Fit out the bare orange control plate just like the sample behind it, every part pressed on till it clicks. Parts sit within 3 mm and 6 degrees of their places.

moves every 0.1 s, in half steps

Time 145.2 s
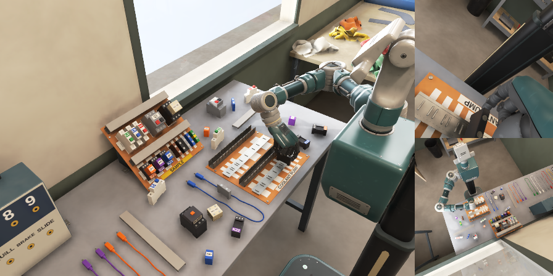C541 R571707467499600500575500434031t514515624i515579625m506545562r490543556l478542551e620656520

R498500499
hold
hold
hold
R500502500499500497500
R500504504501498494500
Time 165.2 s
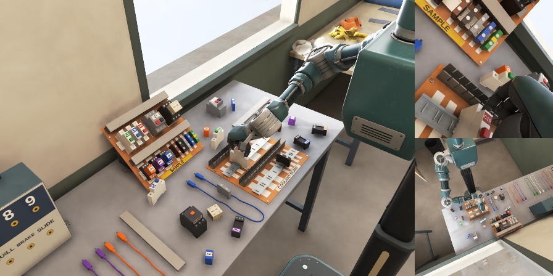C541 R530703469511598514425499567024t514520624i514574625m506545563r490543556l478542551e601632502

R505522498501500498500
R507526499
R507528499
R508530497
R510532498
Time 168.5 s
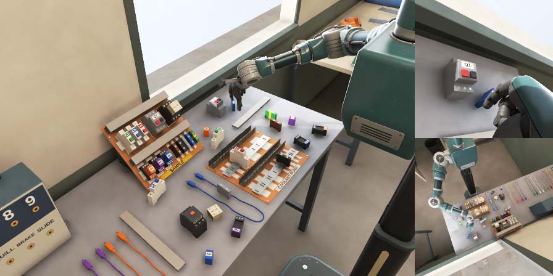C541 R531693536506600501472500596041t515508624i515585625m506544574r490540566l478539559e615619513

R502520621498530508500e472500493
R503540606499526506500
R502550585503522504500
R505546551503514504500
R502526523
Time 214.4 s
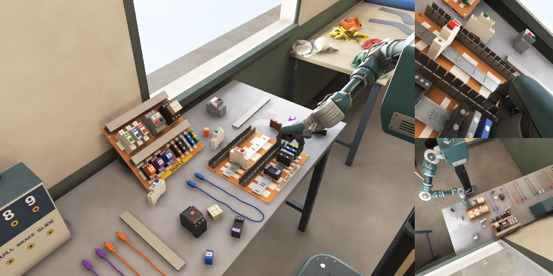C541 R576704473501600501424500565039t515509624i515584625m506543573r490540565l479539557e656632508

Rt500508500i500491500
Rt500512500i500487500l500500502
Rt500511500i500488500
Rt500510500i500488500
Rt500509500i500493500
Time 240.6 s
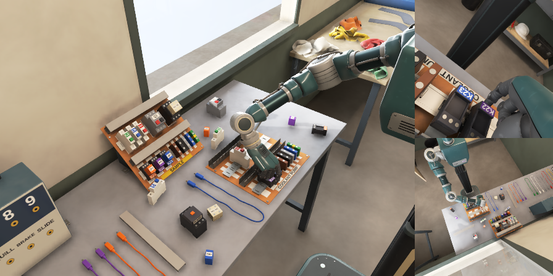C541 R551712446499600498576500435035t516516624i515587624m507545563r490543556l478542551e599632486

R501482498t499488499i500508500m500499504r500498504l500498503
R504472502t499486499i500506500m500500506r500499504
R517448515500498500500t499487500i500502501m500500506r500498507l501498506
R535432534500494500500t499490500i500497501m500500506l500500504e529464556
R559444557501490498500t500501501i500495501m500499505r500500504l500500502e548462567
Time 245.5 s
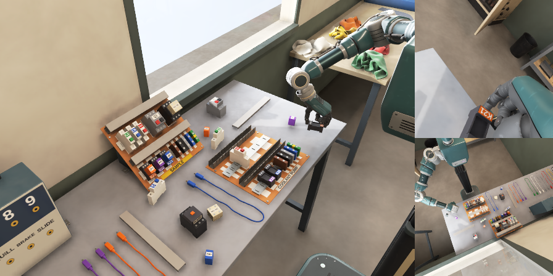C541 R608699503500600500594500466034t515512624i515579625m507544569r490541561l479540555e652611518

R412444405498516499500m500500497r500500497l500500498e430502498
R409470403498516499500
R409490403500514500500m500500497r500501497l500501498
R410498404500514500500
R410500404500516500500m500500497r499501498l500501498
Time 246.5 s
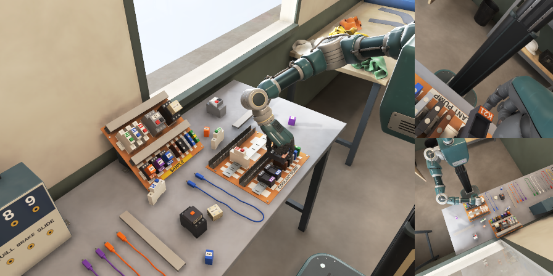C541 R560694454501600500581500442035t514512624i515579625m507545563r490542556l478541551e608622501

R415502409499514502500e421512429
R427520421502512501500e432510430
R442538439502510501500
R467558462
R484566482
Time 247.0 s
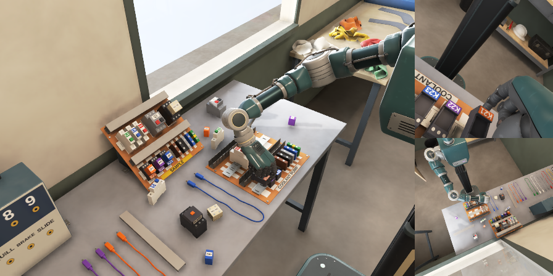C541 R545703438501600501576500435035t514512624i515579625m507545563r490542556l478541551e593627483

R496552494
R501528498
R503510499
hold
hold
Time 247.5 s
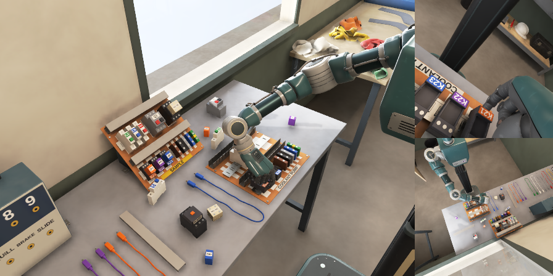C541 R545709438500600500576500435035t514512624i515579625m507545563r490542556l478541551e592631479

hold
R502502501499502502500i502481497r500501499
R504504500
R504506500499500502500
R501506498t501520497i502480497
R501508498
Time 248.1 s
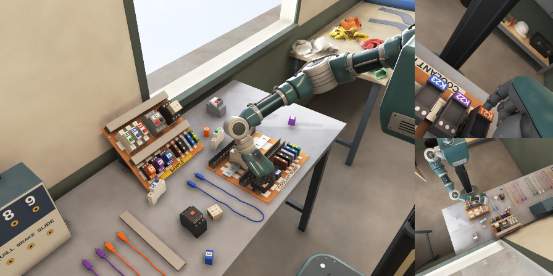C541 R545710438499600500576500435035t514512624i515579625m507545563r490543556l478541551e593631479

R501510498
R501510498
R501508498
R502508501
hold
hold
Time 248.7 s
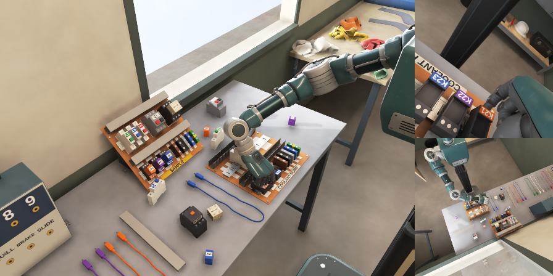C541 R545711438499600500576500435034t514513624i514580625m507545563r490543556l478541551e593632478

R501510498t503531493i505468492m500500501r500500501
R503512499t505545486i507455484
R502516501t504546485i506454483
R504520502t505546484i506453482m500500499r500500499
R504524502t506546484i507453482
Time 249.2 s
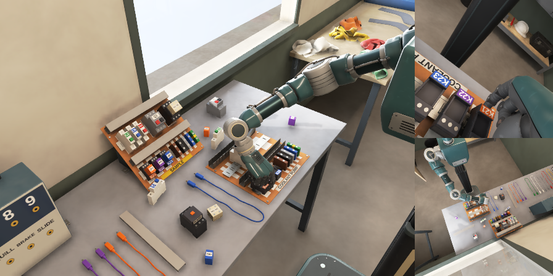C541 R545712438499600499576500435032t513515624i515581625m507545563r490543556l478541551e593632478

R504528500
R504532500
R506534501
R507538499
R507540499
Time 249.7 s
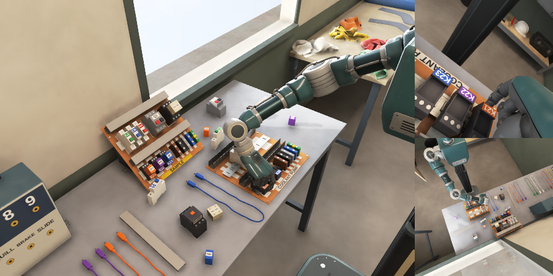C541 R545713438499600499576500435032t514517623i514583623m507545563r490543556l478541551e592632477

R499500497500500500500i507451485
hold
hold
Rt504541485i506449483
hold
hold
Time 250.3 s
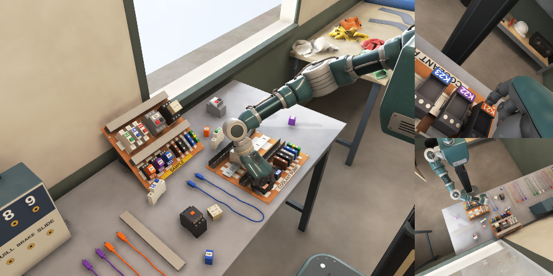C541 R544713438499600499576500435031t515518624i515584624m507545563r490543556l478541551e593633477

Rt503530492i504463492
R501500498t501509499i501489500
R503498499t500499500i500501500
R502498501i499502500
R500498500t500499500i500503500
R501494498t500499500i500502500
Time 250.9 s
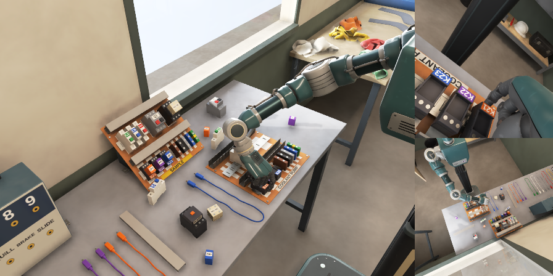C541 R545712438499600499576500435035t515515624i515587624m507545563r490543556l478541551e593633477

R501484498t500493500i500505500m500499502r500499502l500499502
R502470501500502500500t500490500m500499506r500498504l500499503
R508448511500512500500i500501501r500499503
R515430525500524500500t500496500i500497501m500500506r500499506l501499505e532474564
R525438545500542500500t500501500i500495501m500500506r500499505e555478579
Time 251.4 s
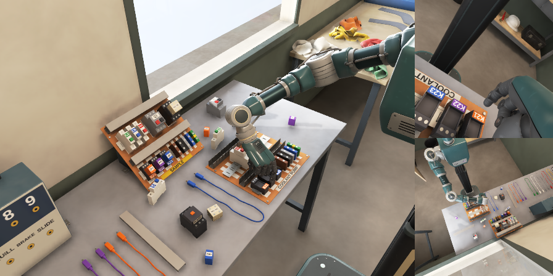C541 R546700442498600499568501427045t515506624i515589625m507544570r490541562l479540556e597629486

R534462558500554500500r500499505l500500503e578490579
R539484567500562500500l500500502e594500573
R541496568500566500500i500499500m500500501r500500502l500500502e601500563
R540500570500566500500e604498556
R538500569500566500500
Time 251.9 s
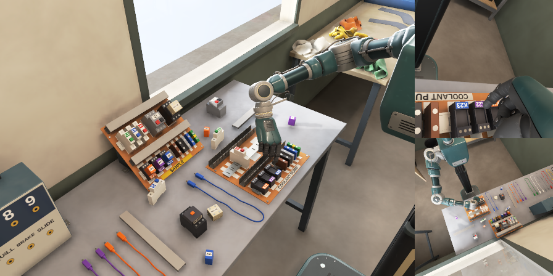C541 R556697460498600501517501401042t515508624i515586625m507544574r490540566l479539559e621627504

R538500569498566499500m500500501
R539500567498566499500
R538500569500566500500
R538500569500566500500
R538500569500564500500e592476515
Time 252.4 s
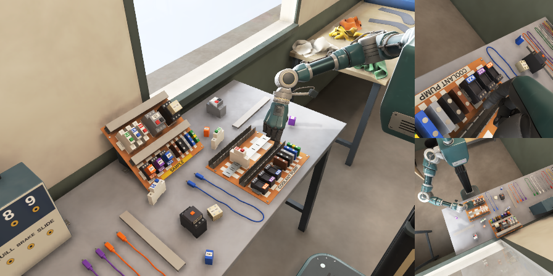C541 R566697479499600501458500409041t515508624i515586625m507544574r490540566l479539559e648625512

R539500567500564500500e588472511
R539500567500566500500e583472506
R538500569500566500500
R538498569500566500500
R538498569502566501500
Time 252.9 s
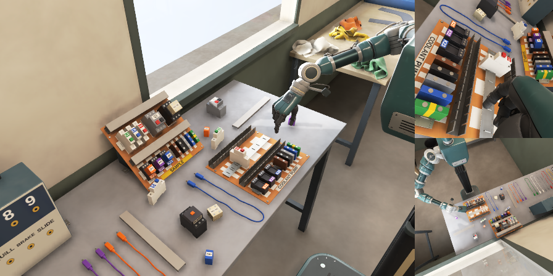C541 R577697498500600501414501449041t515508624i515586625m507544574r490540566l479539559e669618513

R541500568500566500500
R539500567500566500500
R539498567500566500500
R536498568500566500500
R539502567500564500500
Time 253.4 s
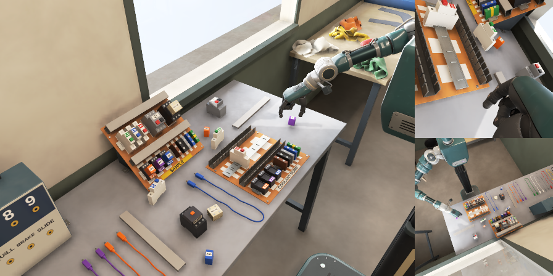C541 R587697517501600501400501506041t515508624i515586625m507544574r490540566l479539559e683612511

R536510564500562500500
R531524557500556500500
R525536545500546500500
R516532527500530500500
R507520512502514501500
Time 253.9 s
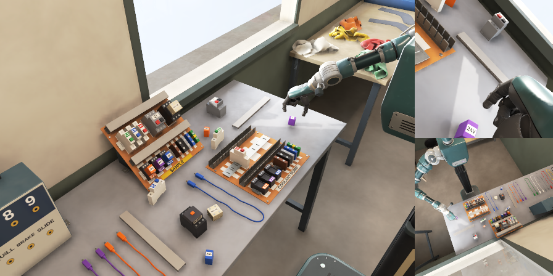C541 R593704529501600500410501544041t515508624i515586625m507544574r490540566l479539559e687616508

R503508504503506499500
hold
hold
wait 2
R500504496500498500500t501503500i500497500
R499510497499496502500t501508500i500492500
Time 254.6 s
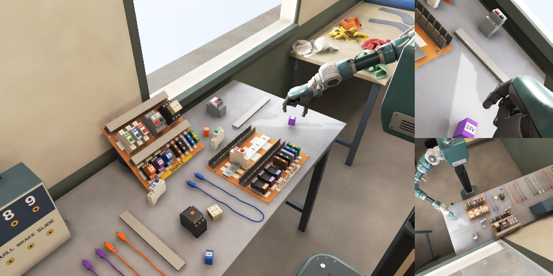C541 R594705529501600501411501545041t515508624i515585625m507544574r490540566l479539559e687617507

R496520498499496502500t500512500i500488500
R496528498500496500500t500501500i500499500
R497530496500496500500t500512499i501489499m500500498r500500499l500500499
R500524496t500499500i500497500m499500500r499500500l500499500
R502516496t500503500i500495500
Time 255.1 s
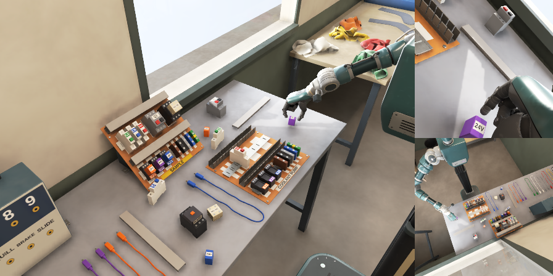C541 R593711529501600500409500542022t515521624i516572625m506544573r490540565l478539559e684620507

R502508496t500506499i500493499l501500500
R501502498t501522495i502479494m500500497r500500498l501501498
Rt500499500i499500500m501500500r501500500l501500500
Rt500495501i499507501l500500501
Rt500494502i499509502m500500502
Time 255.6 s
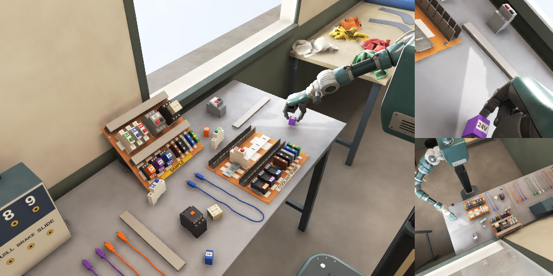C541 R593713529501600500409500542018t515523624i515569625m507543573r490540565l479539559e684621507

Rt500500501i500500501r500500501
Rt500505500i500496500
R499500497t500507500i500493500
Rt500506500i500493500
Rt500505500i500494500
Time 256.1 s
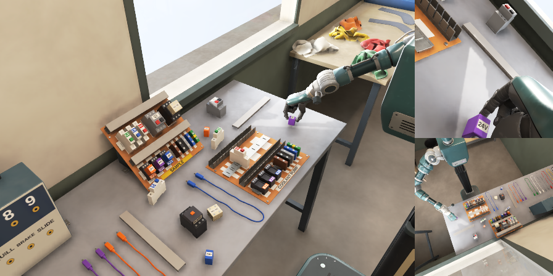C541 R593713529501600501409500542014t515526625i515567626m506543574r490540566l479539560e684621507

Rt500504499i500495499
R502500496t501512497i502487496m500500498r500500498l500500498
Rt502521493i503479492m500500497r500500497
R502498496t502523492i504478491m500500497l501500497
R500486496t502524492i504477492m500500497r500500497
R499470497m500500497r500500497l501501497
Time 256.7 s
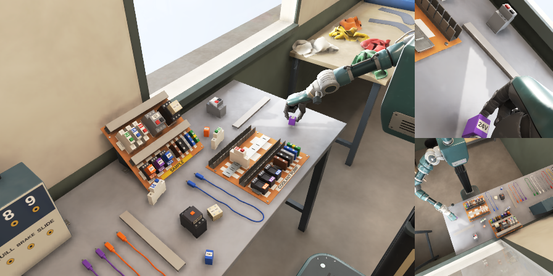C541 R593712529501600500409500542011t515528624i516565625m506544571r491540563l479539557e684621507

R501444498m500500497
R502428496m500500497r500500497l500500498
R500436496m500500497l500500498
R499458497m500500497r499500497l500500498
R499482497
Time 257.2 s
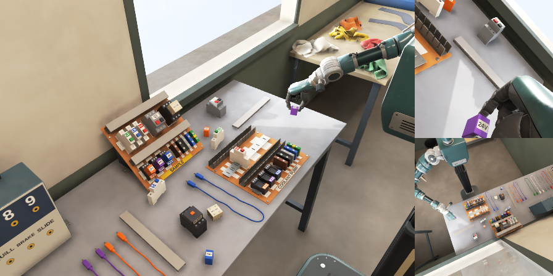C541 R593698529501600501409500542011t515528624i517565626m506544566r491540559l479540553e688613508

Rt503523492m500500497r500501498l500501498
hold
hold
Rm500501499r499501499l500501499 B502504500
B507514500
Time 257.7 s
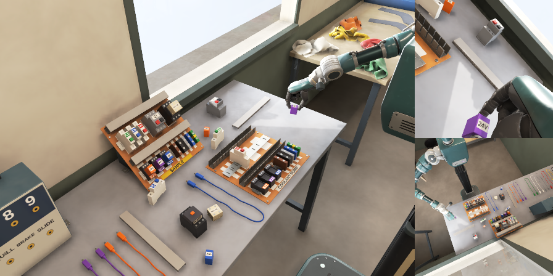C541 R593698529500600500409500542011t515528624i517565626m506544563r490541557l478541551e688613508

B514529500
Rt503523493r500502499 B521542500
B525549500
R495498496 B525550500
B522544499
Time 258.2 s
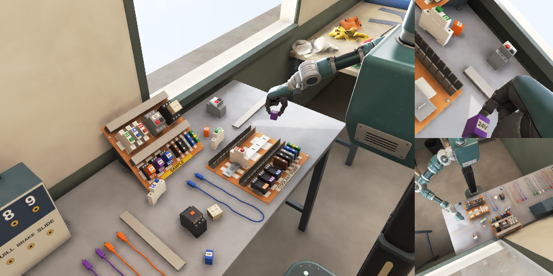C541 R568698519501600501409500542011t515528624i517565626m506545563r490543556l478542551e666613500

B517533499
B509518499
hold
hold
hold
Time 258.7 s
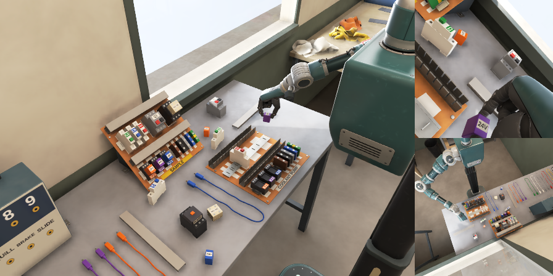C541 R563698517500600500409500542011t515528624i517565626m506545563r490543556l478542551e658612495

Rt504523492
hold
hold
hold
hold
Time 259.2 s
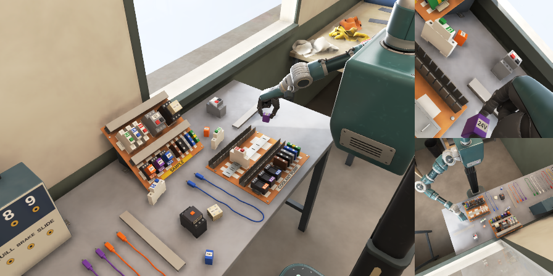C541 R562698517501600501409500542011t517528624i517565626m506545563r490543556l478542551e657613496

hold
hold
R497498488
R496498471500502500500
R492500438500506500500
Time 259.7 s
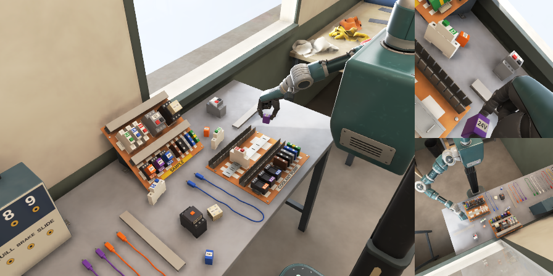C541 R562698513501600500410500543011t517528624i517565626m506545563r490543556l478542551e657613495

R487500405500510500500
R483498383500514500500
R481498373500516500500
R480500369500516500500
R480500369500514500500
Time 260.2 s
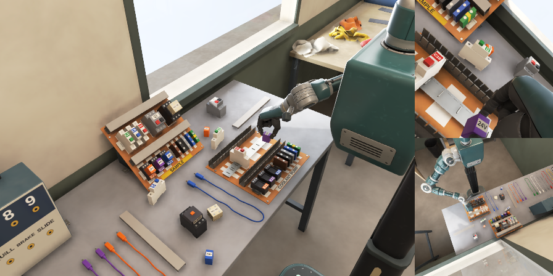C541 R557697483500600500416500554011t517528624i517565626m506545563r490543556l478542551e656626490

R482500370500514500500e468576460
R482500370501514498500e460582454
R482500374501514498500e456584444
R483502383500514500500e458578436
R488514410500510500500e468560442
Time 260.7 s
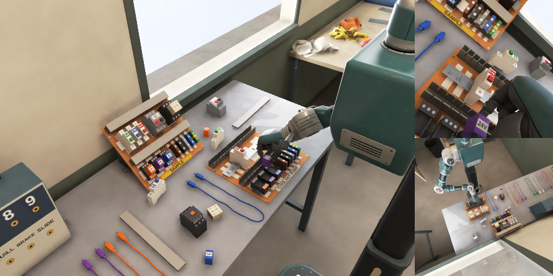C541 R552698451500600500424500565011t517528624i517565626m506545563r490543556l478542551e646647476

R493526437500506500500e479540457
R498526468
R500516487
R499508497
hold
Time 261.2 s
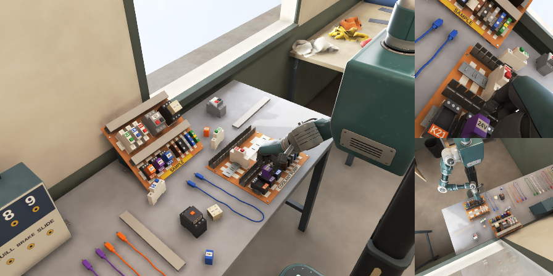C541 R552702445500600500425500566011t517528624i517565626m506545563r490543556l478542551e643653469

R499500497
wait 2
R503500499503502499500
R504504500507504499500
R504506497
R502504496
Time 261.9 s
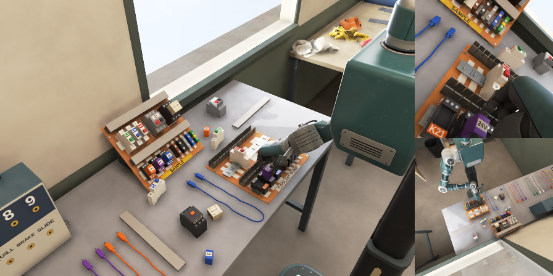C541 R552703446501600503426498567011t517528624i517565626m506545563r490543556l478542551e643654468

R499504497
R499506497
hold
R501504498
hold
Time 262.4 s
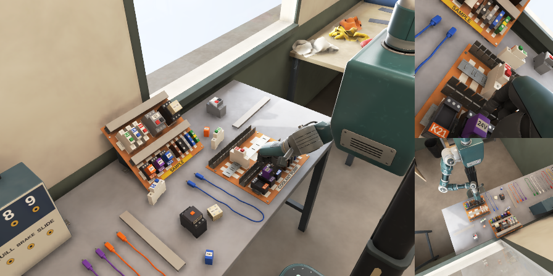C541 R552704445501600503426498567011t517528624i517565626m506545563r490543556l478542551e643654468

hold
R501498498
R500494500500500500500
R500494500499500502500
R500496500500500504500
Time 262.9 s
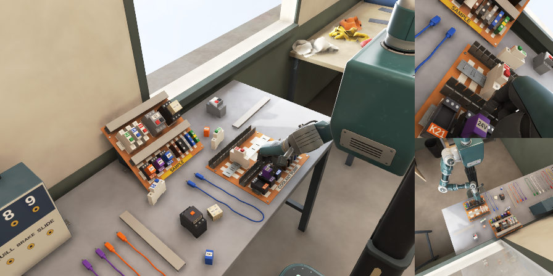C541 R552703446500600503426498567011t517528624i517565626m506545563r490543556l478542551e643653468

R499500497500500504500
R500502496
R499504497t501522493i502476491
R501506498
hold
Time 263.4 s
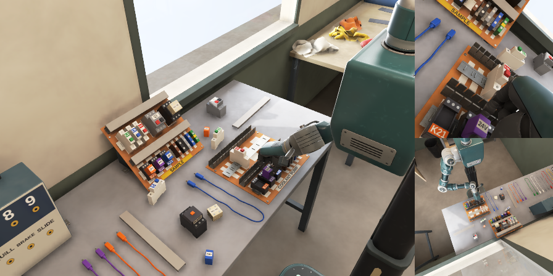C541 R552704445498600503426497567011t517528624i515565626m506545563r490543556l478542551e644653468

hold
hold
R498498499
R498496499
R497496501503496499500
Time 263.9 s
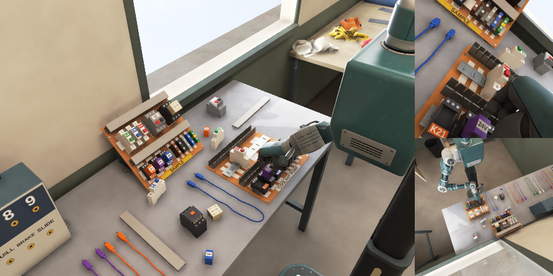C541 R552704446498600503426497567012t517528624i515565626m506545563r490543556l478542551e644653468

R496500503505492498500
R497502501
R499504497
R500506496
R499508497
